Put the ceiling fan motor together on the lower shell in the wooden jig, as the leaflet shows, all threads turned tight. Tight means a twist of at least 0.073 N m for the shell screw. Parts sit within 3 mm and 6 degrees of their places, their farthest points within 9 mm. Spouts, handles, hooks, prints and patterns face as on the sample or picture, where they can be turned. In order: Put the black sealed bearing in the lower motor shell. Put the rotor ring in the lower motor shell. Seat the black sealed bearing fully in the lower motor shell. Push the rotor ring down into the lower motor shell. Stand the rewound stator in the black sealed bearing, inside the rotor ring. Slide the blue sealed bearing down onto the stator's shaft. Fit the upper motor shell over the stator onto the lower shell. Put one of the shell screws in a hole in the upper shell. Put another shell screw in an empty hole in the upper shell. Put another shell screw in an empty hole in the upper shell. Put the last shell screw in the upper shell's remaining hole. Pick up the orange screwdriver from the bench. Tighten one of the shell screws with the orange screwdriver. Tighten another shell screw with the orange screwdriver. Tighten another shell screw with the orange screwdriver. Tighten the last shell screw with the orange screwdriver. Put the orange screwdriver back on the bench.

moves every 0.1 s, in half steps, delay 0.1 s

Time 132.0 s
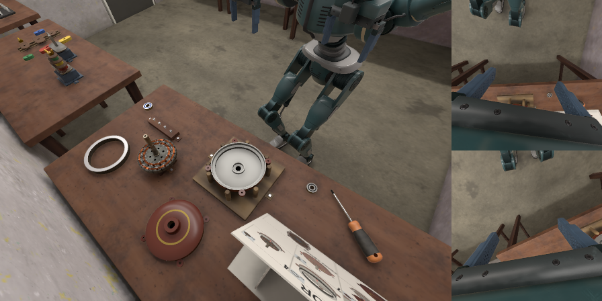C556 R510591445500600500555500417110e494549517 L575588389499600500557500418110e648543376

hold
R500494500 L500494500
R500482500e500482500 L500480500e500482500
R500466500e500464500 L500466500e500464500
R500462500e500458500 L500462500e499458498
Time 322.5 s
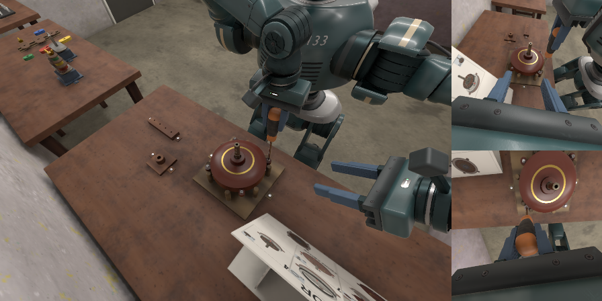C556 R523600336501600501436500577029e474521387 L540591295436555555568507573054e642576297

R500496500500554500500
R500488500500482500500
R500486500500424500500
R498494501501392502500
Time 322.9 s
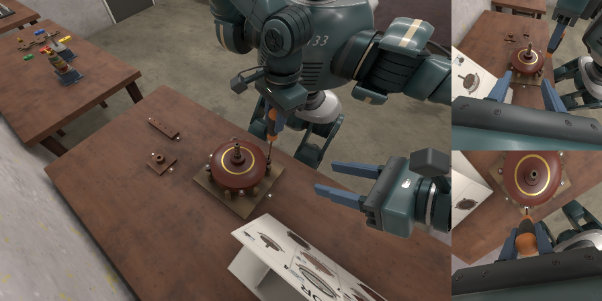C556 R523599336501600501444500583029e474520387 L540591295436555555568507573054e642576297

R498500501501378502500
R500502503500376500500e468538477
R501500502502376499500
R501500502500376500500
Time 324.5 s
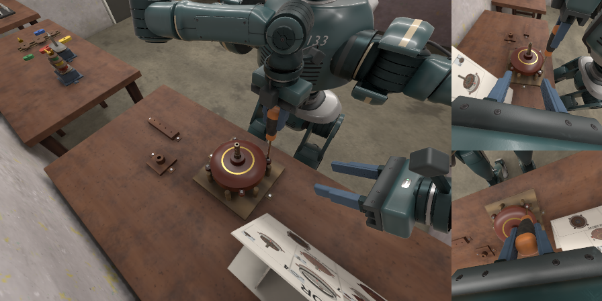C556 R522598335500600498585499447029e457554371 L540591295436555555568507573054e642576297

R503500500501374502500
R500500500501384502500
R500500500500424500500
hold
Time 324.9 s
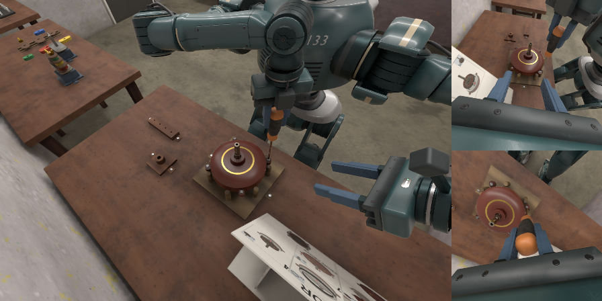C556 R522598335500600499596500528029e457559369 L540591295436555555568507573054e642576297

R500500500500496500500
hold
hold
R500508500500480500500
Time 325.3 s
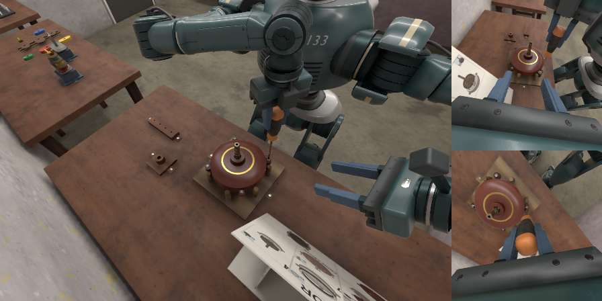C556 R522599335501600499594500533029e457559369 L540591295436555555568507573054e642576297

R501516502500472500500
R500514500500520500500
R500508500500582500500
R499508498500618500500e500472510
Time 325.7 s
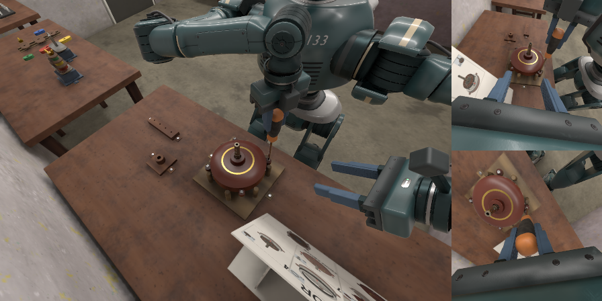C556 R522600335501600499596500528029e457559369 L540591295436555554568507573054e642576297

R499508498500624500500e502466512
R497508500500628500500
R497508500498626501500
R497508500500626503500
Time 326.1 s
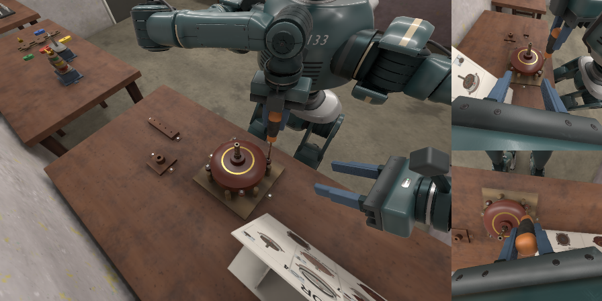C556 R522600335500600499583499445029e457553371 L540591295436555554568507573054e642576297

R497508500500624503500
R496508501500626503500e508460516
R496508501500628503500
R497508503500628503500
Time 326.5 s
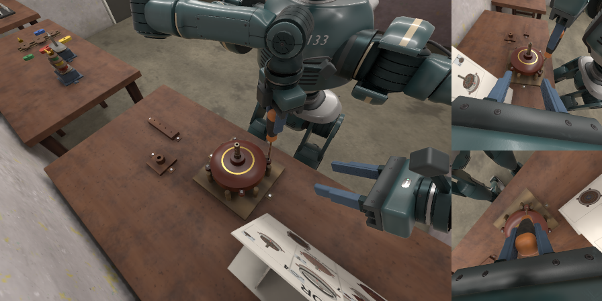C556 R523600336500600500510500401029e459546374 L540591295436555554568507573054e642576297

R497508503501626502500
R497508503501626502500e518460516
R498506501503628503500e521456516
R498506501503626503500
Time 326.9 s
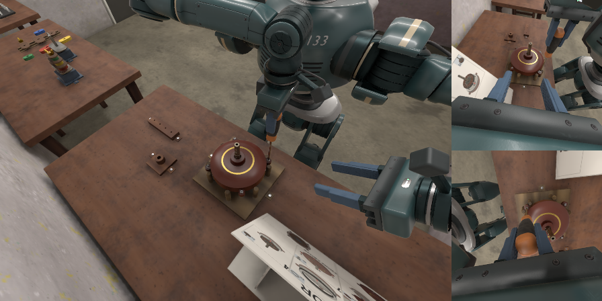C556 R523600336501600500429500429029e461538378 L540591295436555555568507573054e642576297

R498506501503626503500
R498506501501626502500e529456520
R498506501501624502500
R498506501501624502500
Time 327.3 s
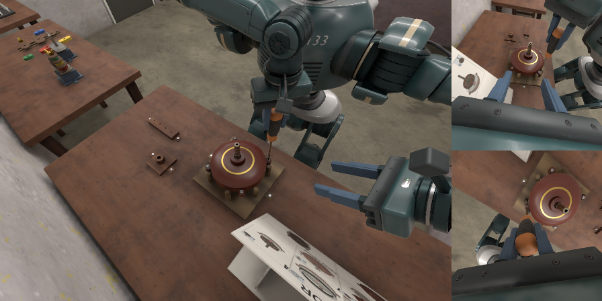C556 R523600336501600500401501510029e466529382 L540591295436555555568507573054e642576297

R500506500503626500500
R499506498502626499500e542456523
R499504498500616500500
R500496500500554500500
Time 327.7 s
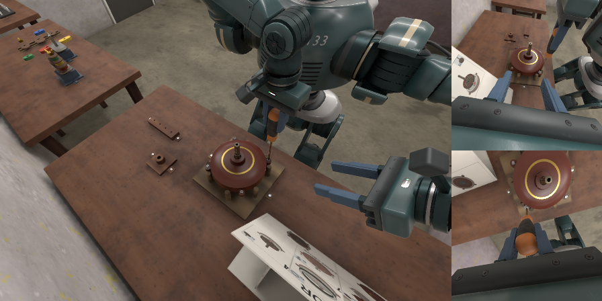C556 R523600336502600501444500583029e474521387 L540591295436555555568507573054e642576297

R500488500500484500500
R500488500500424500500
R498494501501392502500
R500500503501378502500
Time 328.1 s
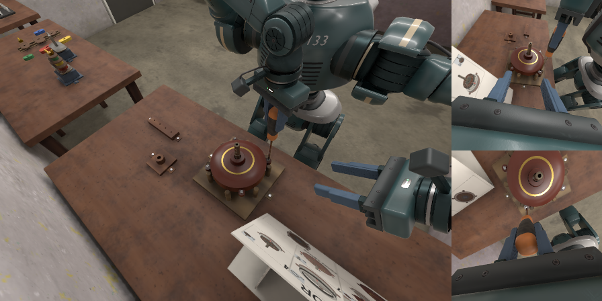C556 R523599336501600501429500570029e470524385 L540591295436555555568507573054e642576297

R501500502500374500500
R501500502500376500500
R498500501500374500500e476540481
R498500501500376500500
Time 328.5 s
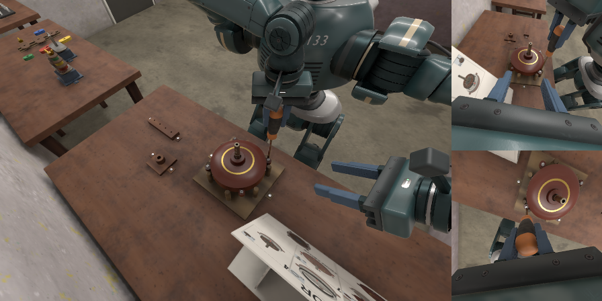C556 R522599336499600501403500477029e464533380 L540591295436555554568507573054e642576297

R500500500500376500500
R500500500500374500500
R500502500501374502500
R500502500501374502500e489534483
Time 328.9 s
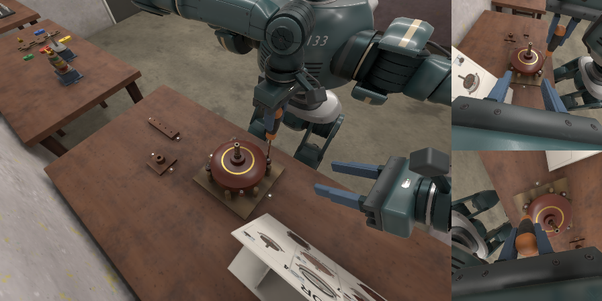C556 R522598336499600500447500415029e460542376 L540591295436555554568507573054e642576297

R500500500503376500500
R500500500502374499500
R500500497500374500500
R500500497500374500500
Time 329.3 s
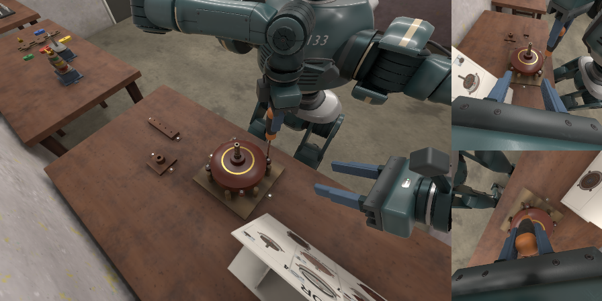C556 R522599336499600500533500406029e458550372 L540591295436555555568507573054e642576297

R502500499500374500500e494532489
R500500500500376500500
R500500500500374500500
R503500500501374502500e501524489
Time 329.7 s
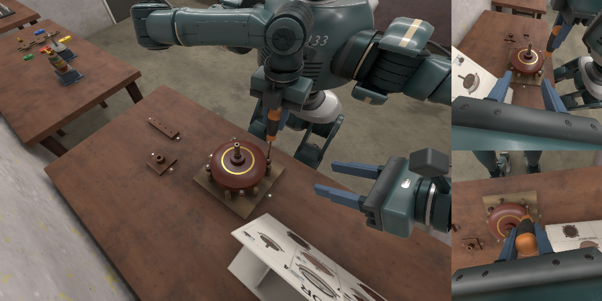C556 R522599335500600498594500467029e457557370 L540591295436555555568507573054e642576297

R503500500500384500500e502500499
R503500500500422500500
R500500500
hold
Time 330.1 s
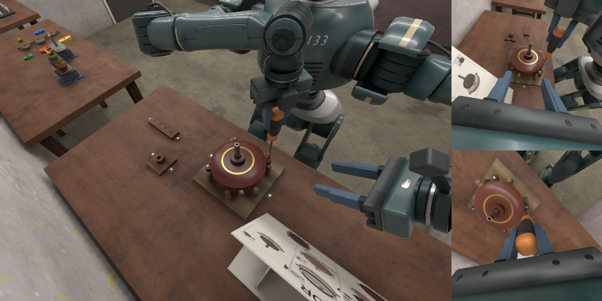C556 R523599335501600499594500533029e457558370 L540591295436555555568507573054e642576297

hold
R500508500500480500500
R498516501500472500500
R498514501500520500500e498496504
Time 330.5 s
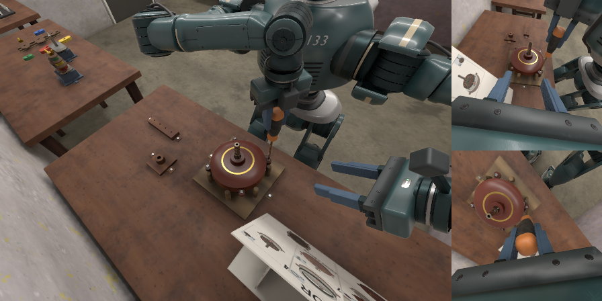C556 R522600335501600499591500541029e457559369 L540591295436555555568507573054e642576297

R499508498500584500500
R499508498500616500500
R497508500500624500500
R497508500498626501500
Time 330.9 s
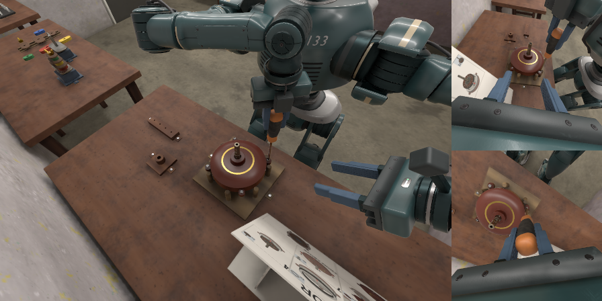C556 R522600335500600499599499486029e457554371 L540591295436555554568507573054e642576297

R497508500498626501500e506462513
R497508500500626503500e509458514
R496508501500626503500e510460515
R496508501500628503500e511462514
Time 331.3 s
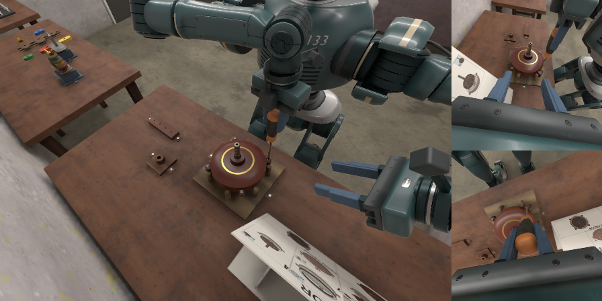C556 R522600336500600499552499415029e458546374 L540591295436555555568507573054e642576297

R496506501500626503500e514462514
R496506501501626504500
R496506501503626503500
R497506503503628503500e524456517
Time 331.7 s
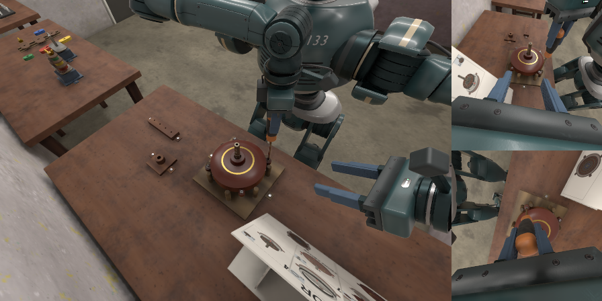C556 R522600336500600500467500406029e460539377 L540591295436555555568507573054e642576297

R497506503503626503500
R498506501503626503500
R498506501503624503500
R498506501503626503500e536454519
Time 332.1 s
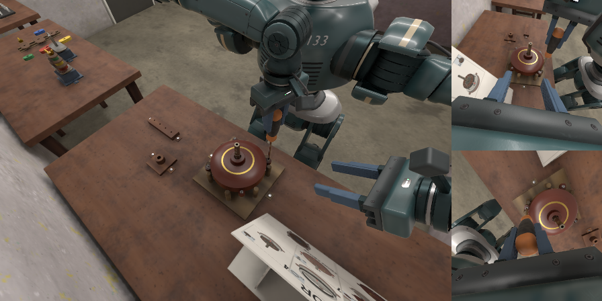C556 R523600336501600501406501466029e465531381 L540591295436555555568507573054e642576297

R498506501501626502500
R498506501501628502500
R498506501501626502500
R499504498501626502500e551458525
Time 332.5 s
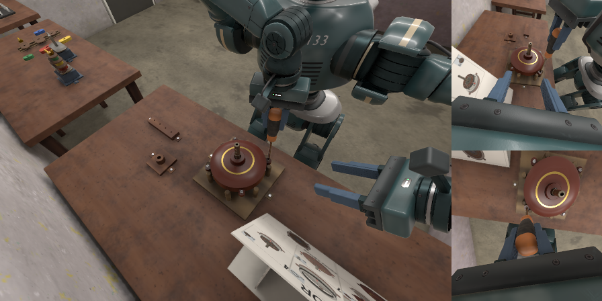C556 R523600336502600501414501552029e472522386 L540591295436555555568507573054e642576297

R499504498501614502500
R499496498501554502500
R498488501498484501500
R498488501500424500500
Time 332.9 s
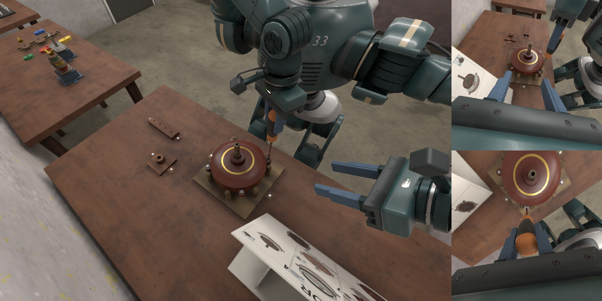C556 R523600336501600501454500589029e477518389 L540591295436555555568507573054e642576297

R500494503500392500500
R500500500501378502500
R500500500501376502500e464538475
R500500500500376500500
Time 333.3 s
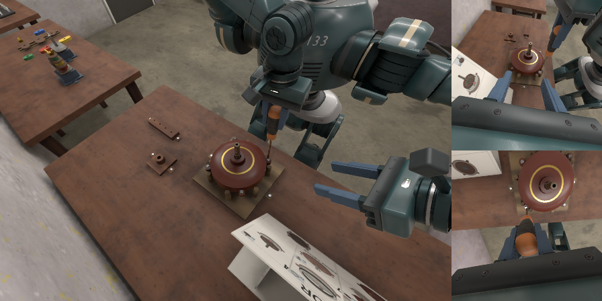C556 R522599336500600501405499533029e469526384 L540591295436555554568507573054e642576297

R498500501500374500500
R498500501501376502500
R500500500501376502500e478538479
R500500500502374499500
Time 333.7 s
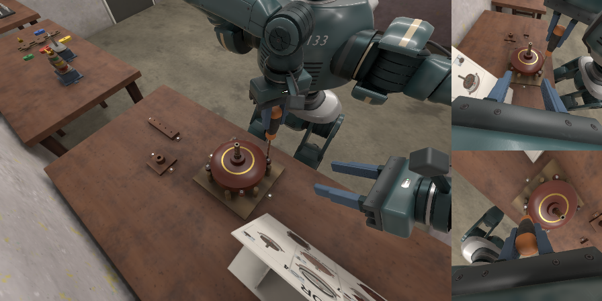C556 R522599336499600501422499437029e463534379 L540591295436555555568507573054e642576297

R500500500502376499500
R500502500500374500500
R500502500500376500500e489534486
R500500500501374502500
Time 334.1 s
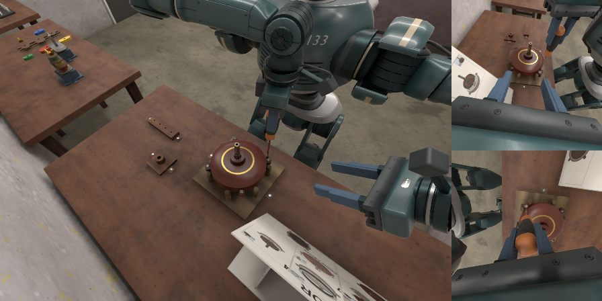C556 R522599336499600500489500401029e459543375 L540591295436555555568507573054e642576297

R500498500501374502500
R502500499500374500500
R502502499502376499500
R502500499502374499500e493534488
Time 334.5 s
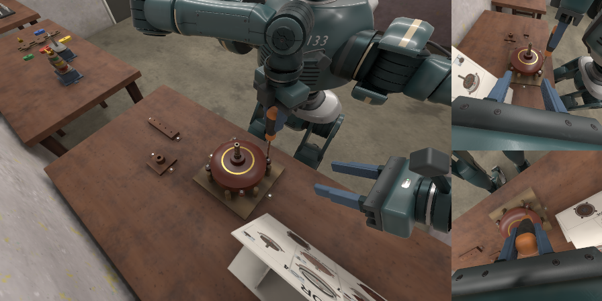C556 R522599335499600499578500438029e457551372 L540591295436555554568507573054e642576297

R502500499500374500500
R503500500500376500500
R503500500500384500500
R500500500500424500500
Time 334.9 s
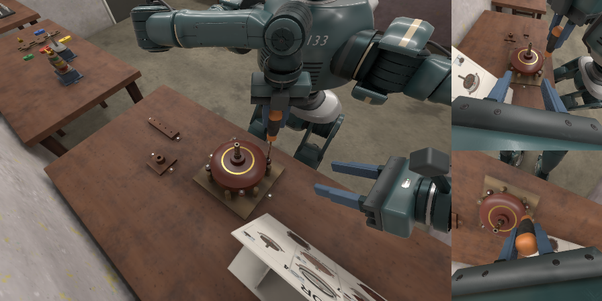C556 R522599335501600499599500511029e457558370 L540591295436555554568507573054e642576297

R500500500
hold
R500500500500500500500
R500500500
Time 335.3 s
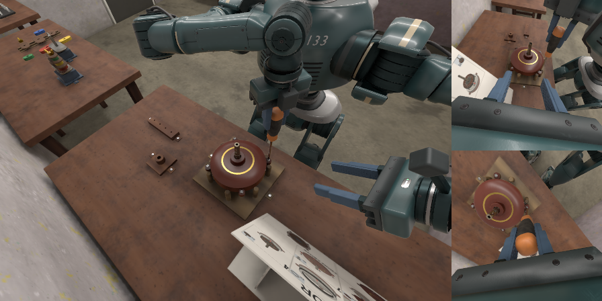C556 R522599335501600499594500533029e457559369 L540591295436555555568507573054e642576297

R500500500500496500500
R501508502500480500500
R501516502500474500500
R500514500500522500500
R499508498500584500500e499478508
